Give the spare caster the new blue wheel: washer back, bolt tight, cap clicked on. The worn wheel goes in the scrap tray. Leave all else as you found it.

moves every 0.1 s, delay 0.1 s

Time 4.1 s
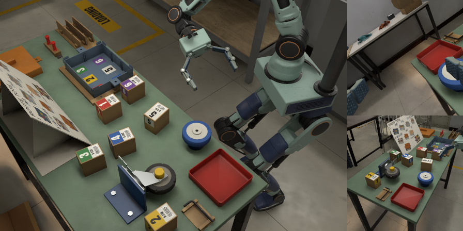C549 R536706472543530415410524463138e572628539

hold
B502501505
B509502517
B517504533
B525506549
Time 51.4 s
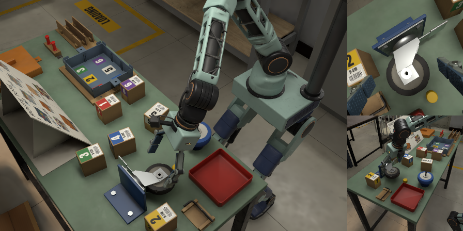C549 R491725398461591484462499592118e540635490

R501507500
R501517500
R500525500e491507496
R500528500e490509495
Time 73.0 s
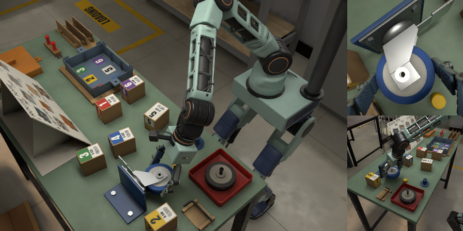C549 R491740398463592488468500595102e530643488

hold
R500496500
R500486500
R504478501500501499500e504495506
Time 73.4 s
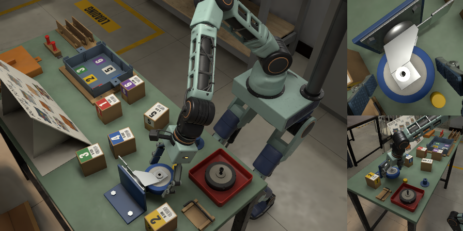C549 R491738398463592487468500595112e530643488

R514473503501503496500
R527477506502505493500
R543487508502507490500
R552496510503509488500
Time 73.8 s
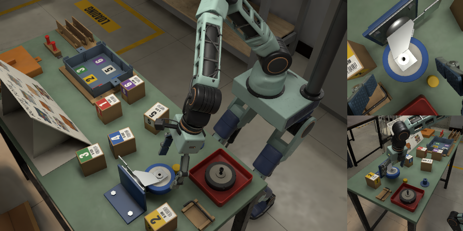C549 R500728400469595490473501596112e534639490

R555499510503509486500
R556499510503509486500e504497501
R555499511503510486500e503498501
R551499509503509487500e503498501
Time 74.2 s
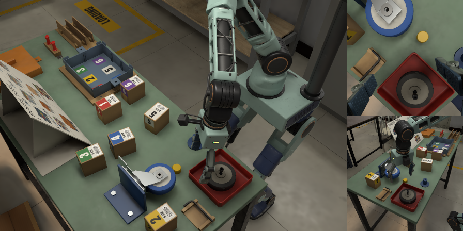C549 R524727404487599497487502599112e538636491

R539500507503507490500
R525500504502504493500
R512500502501502496500
hold
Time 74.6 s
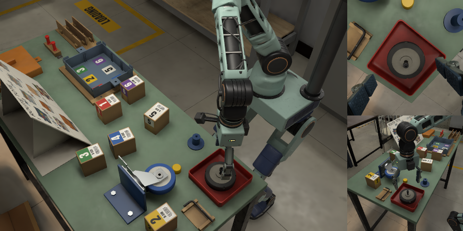C549 R539727407499600500496500600112e539635492

hold
hold
R500507500500500500460
R500515500500500500460
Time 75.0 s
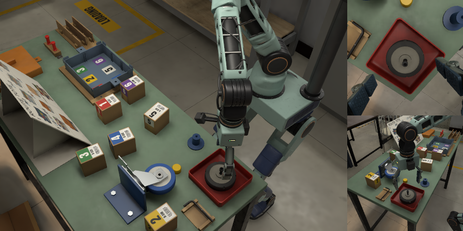C549 R539727407500600500496500600112e539635492

R500520500500500500460
R500520499500500500460
R500515500500500500460
R500509500499500500460
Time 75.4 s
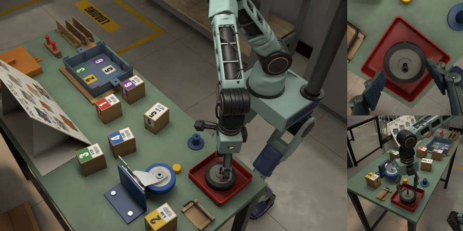C549 R539736407500600501496499600073e537637490

R500504501500500500460
R500501500
hold
hold
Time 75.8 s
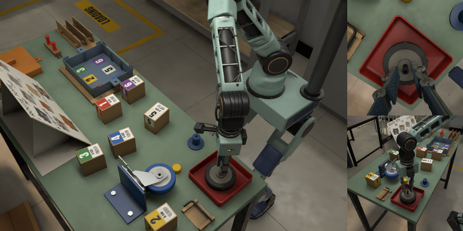C549 R539737407500600501496499600026e536638489

R500500500499500500474
hold
hold
hold
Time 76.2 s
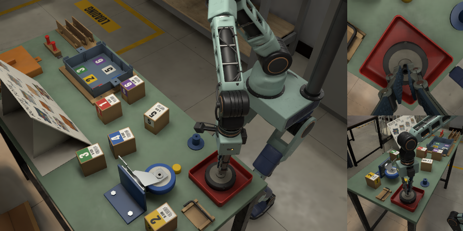C549 R539737407500600500496500600011e536637490

hold
hold
R500499500
R500494500
R500487500
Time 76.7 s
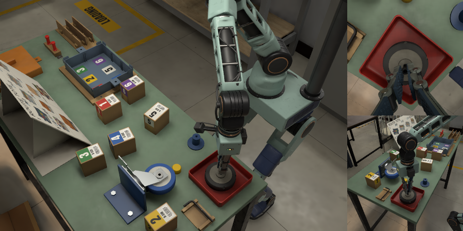C549 R539737407500600500496500600010e536637490

R500481500
R498477500
R490474498501502500500
R482473497501504500500
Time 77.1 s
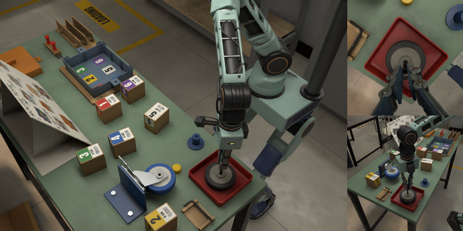C549 R539729407500600500496500600010e539635492

R472472495500506500500
R465473493500507500500
R461478492500508500500e488510492
R459484491500508500500
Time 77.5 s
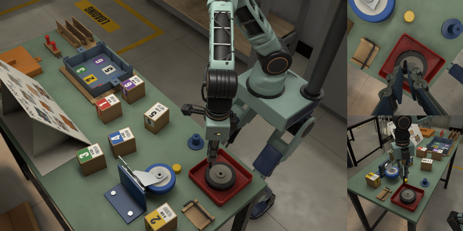C549 R527717405500600500505500600010e538636491

R456491491500508500500
R455497490500508501500
R455501489500508501500
R457502490500507501500
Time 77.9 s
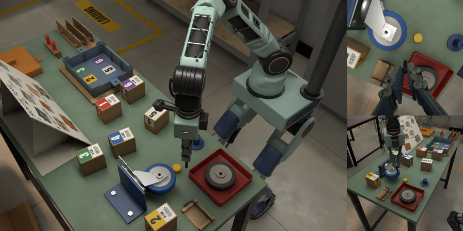C549 R508712401501600500517499599010e532642485

R467503492500506501500
R478502495500504501500
R489500498
hold
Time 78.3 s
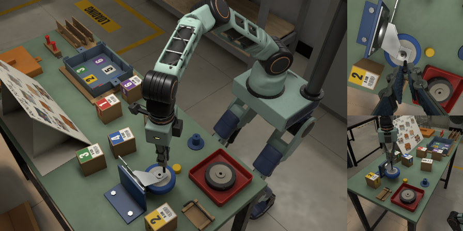C549 R494713398501600501526499597010e527650478

R500500500499500501500
hold
hold
hold
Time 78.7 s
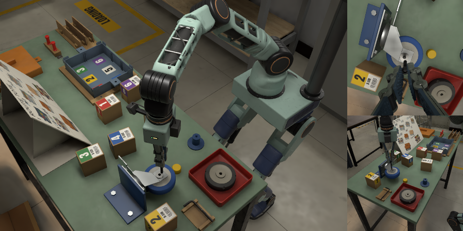C549 R493713398500600500526500597010e527649478

R498501500
R496502501500500501500
R496503502
R497504502
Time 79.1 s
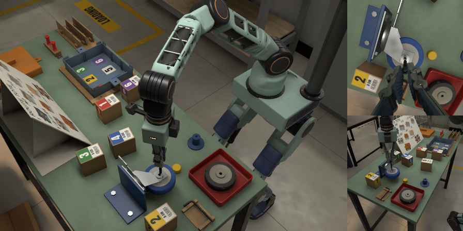C549 R492714398500600500526500597010e527650478

R498505500
R499506500
R500506500
R500505500
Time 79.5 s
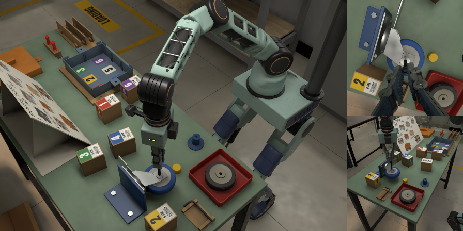C549 R491716398499600500526500597010e526650479

R500505500
R500506500
R500506500
R500505500e497503502
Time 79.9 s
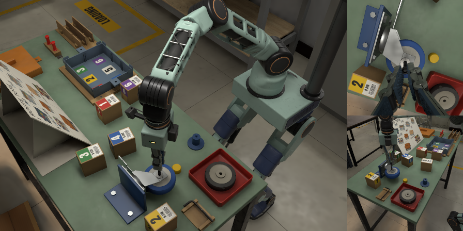C549 R491718398499600500526500597010e526650479

R500505500e497503502
R500506501e498502501
R500506500e499501501
R500505500e499501500
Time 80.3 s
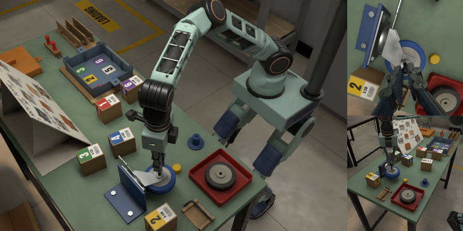C549 R491721398499600500526500597010e525651479

R500505500e499501500
R500505500e499501501
R500506500e498501501
R500506500e499501500
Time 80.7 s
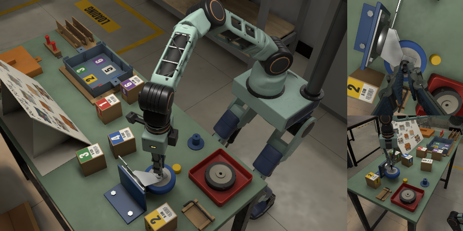C549 R491723398499600500526500597010e524652480

R500505500e499501500
R500505500500500501500e499501500
R500506500
R500506500
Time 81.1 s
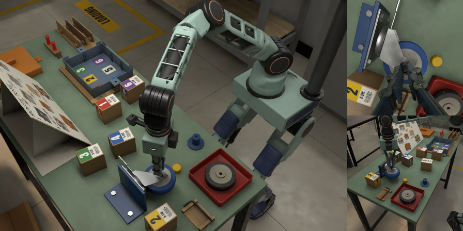C549 R491726398499600500526500597010e524652480

R500505500
R500505500
hold
R500501499
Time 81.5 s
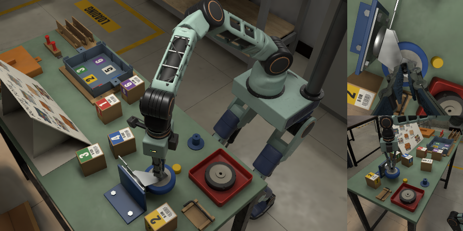C549 R491728398499600500526500597010e524653480

hold
hold
R500502499500504500500
R500502500500509500500
R500502500500523500500
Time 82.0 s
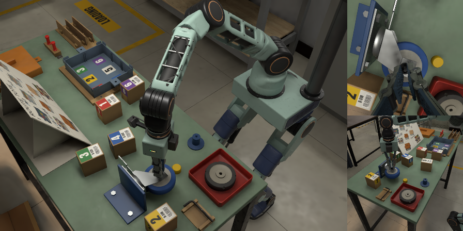C549 R491728398499600500530500595010e524653480

R500502500500539500500
R500502500500549500500
R500502500500554500500e507495493
R500502500500556500500
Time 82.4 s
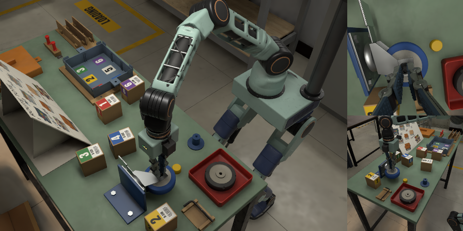C549 R491728398499600501579501562010e527650478

R500502500500557500500
R500502499500557499500
R499502499500555499500
R499502499501552500500
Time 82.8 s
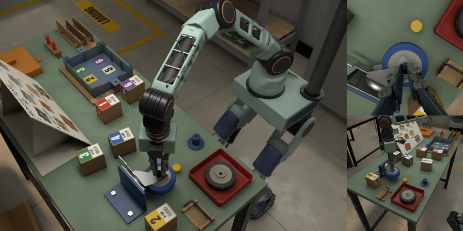C549 R491728398500600501598500482010e531647475

R499501500501545500500e505497495
R499499500500527500500
R499497500500510500500
hold
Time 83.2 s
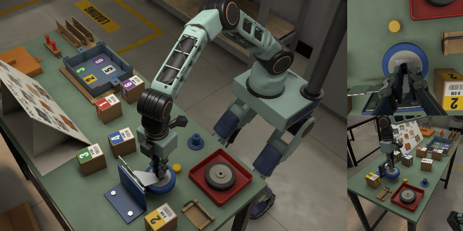C549 R491728398501600501576500435010e533646473

hold
R500500500500500500500
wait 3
R500500500500500500511
hold
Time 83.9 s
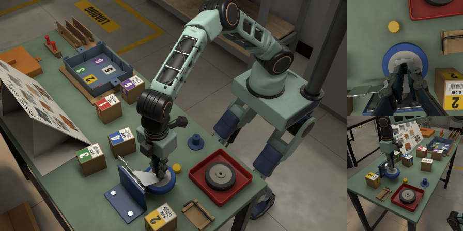C549 R491728398501600502575500434010e533646472

hold
hold
R500499500
R500490500
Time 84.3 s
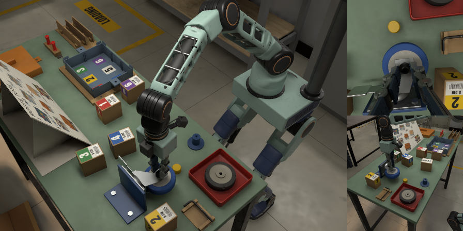C549 R491728398501600502575500434022e533646472

R501480500499499501500
R507483497498492503500
R515494492498483506500
R525506487497474509500
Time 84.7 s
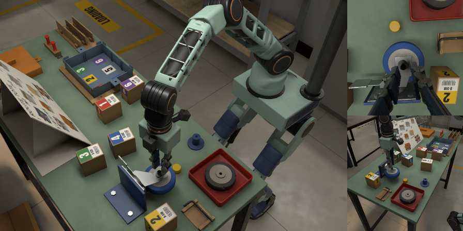C549 R493722397498600500581501441022e536643474

R532513484495466512500
R538518482495460515500
R543521479496456518500e521483510
R543521479498457519500
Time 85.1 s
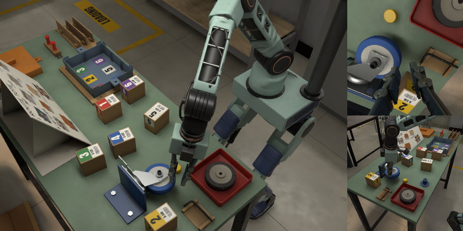C549 R508728390480597488598518490022e544635478

R541520480501459520500
R536517482502465519500
R529513486501472515500
R519509491501481510500
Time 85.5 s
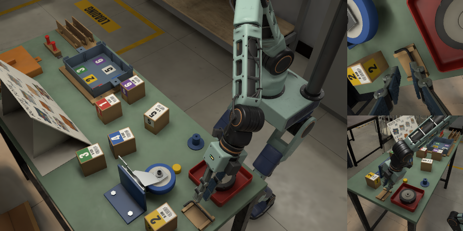C549 R524737381464589473578545544022e553631476

R511505495501488506500
R506503497500494503500
hold
hold
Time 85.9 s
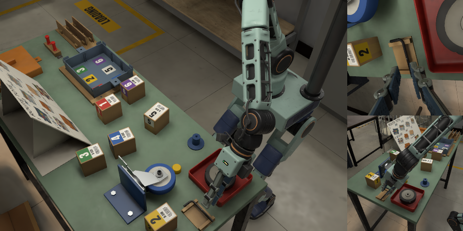C549 R528739379461586468566551555022e557630475

hold
R498510498500500500491
R496519496
R495522495
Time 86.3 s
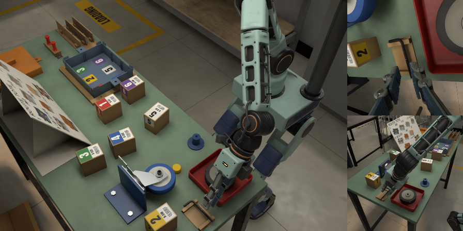C549 R528742379461586468566551555018e556631474

R495517496
R495512497
R496508497
R498504499
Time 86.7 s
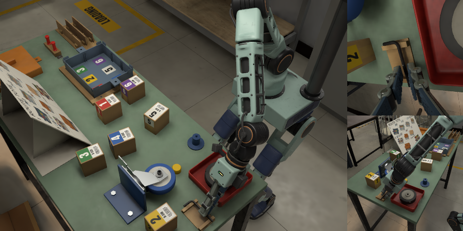C549 R526748377461586468566551555013e553634469

hold
hold
hold
R500500500500500500487
hold
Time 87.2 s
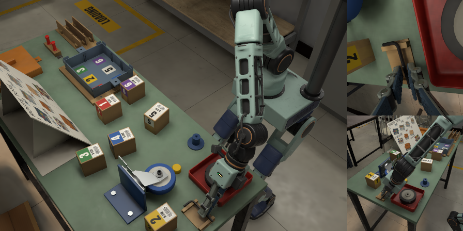C549 R525749377461586468566551555013e552635468

hold
hold
hold
hold
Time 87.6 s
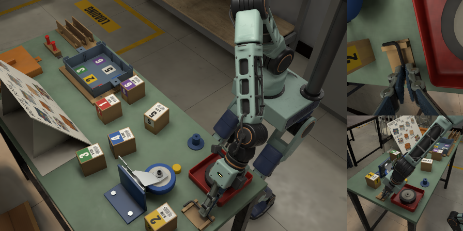C549 R525749377461586468566551555005e552635468

R501498500
R501492500
R499485500500501499500e499496509
R496480501497505496500e499494515
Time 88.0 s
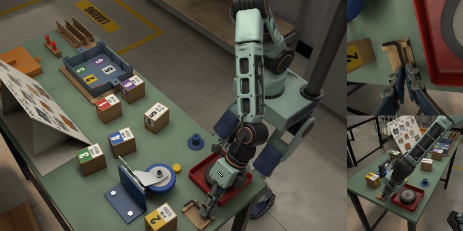C549 R526748377461586467566551555005e553634469

R493477503492510493500e502491520
R490475505487516488500e504488525
R487473507484521484500e506487528
R484469509480526481500e508487533
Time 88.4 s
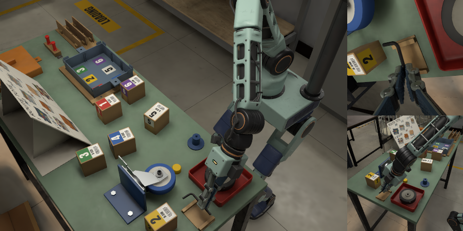C549 R523738378465586463579548539005e554630477

R482466510477530478500
R480463510475532477500
R478464510476532476500
R474474513478530473500
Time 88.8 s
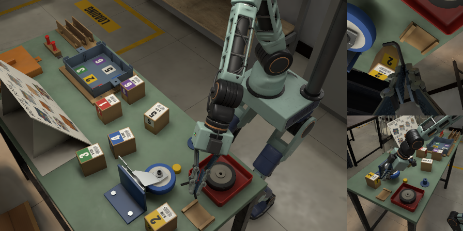C549 R515723382473581447596524486005e558625492

R468485516480528468500
R463494519481526465500
R462499520482525465500
R462501521482524464500
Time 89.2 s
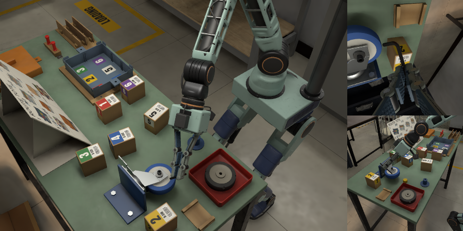C549 R502716389482573434579471447005e548628508

R463501520482524465500
R464500519483522467500
R469500516485520471500
R476501513489516477500
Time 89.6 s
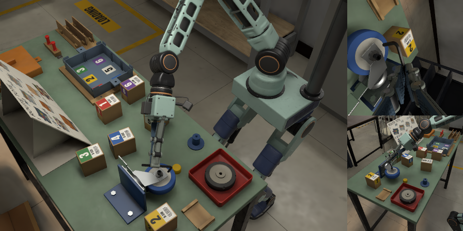C549 R486716398492560420529425441005e531643526

R482502510492512483500
R489506506495507490500
R495510503498503496500
R499508500
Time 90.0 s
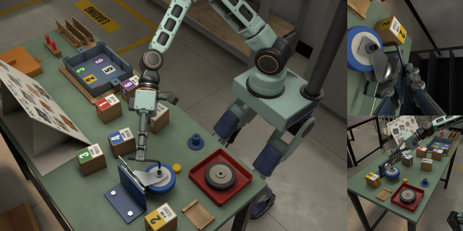C549 R477717403492551414496414449005e526652534

R500503500500501500500
hold
hold
R501502500501499500500
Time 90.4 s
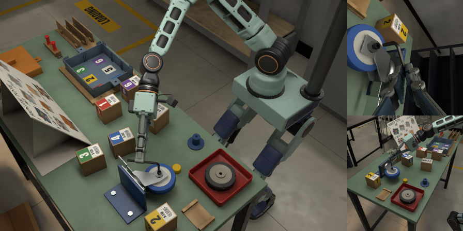C549 R477719403491550414494414450005e525653534

R501505500502499500500
R500507499502500500500
R500507500502500500500
R500505500
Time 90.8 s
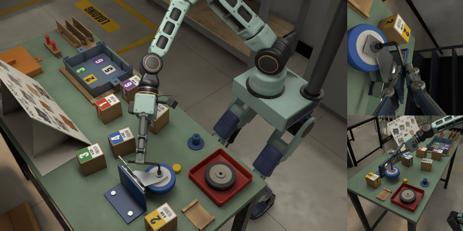C549 R477721403491552415495415448005e525653533

R500504500
R500503501500502500500
R501502503500505500500
R502501503500506500500
